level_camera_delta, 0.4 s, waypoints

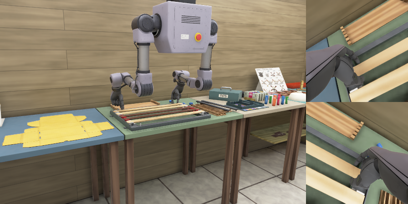R 186 406 1807, 0 92 -38, -43 34 83, 26, tips 15 18 124, 23 75 126, 5 43 74, -11 40 66, -27 38 59. L -223 405 1594, 31 93 -22, 42 -34 -84, 26, tips 15 -18 124, 23 -75 125, 5 -43 74, -11 -40 66, -27 -38 59. Base. Camera 462, 0 22 98, 100 0 0

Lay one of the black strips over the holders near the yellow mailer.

R498498502t500500500m500500500r500500500l500500499 L498499503500500500501t500500500i500500500m500500500r500500500l500500500 B500500500
